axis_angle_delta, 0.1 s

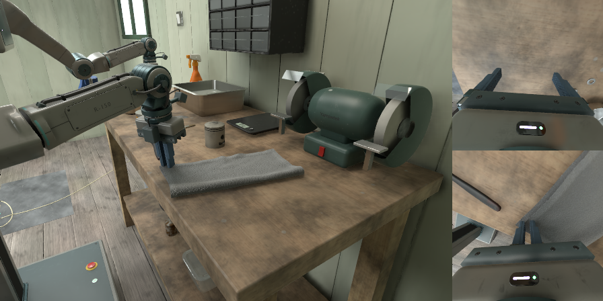R 430 -423 25, 10 7 -99, 52 -85 0, 10. L 685 464 66, 0 0 -100, 0 -100 0, 110. Camera 230 -1034 327, 48 78 -40, 85 -53 -1

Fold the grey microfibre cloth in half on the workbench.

right position: -0.5 0.9 -0.3; rotation: 0.24 0.93 0.29 0.1; gripper: 0.7
left position: 0.0 0.0 0.0; rotation: -0.49 -0.86 0.13 0.1
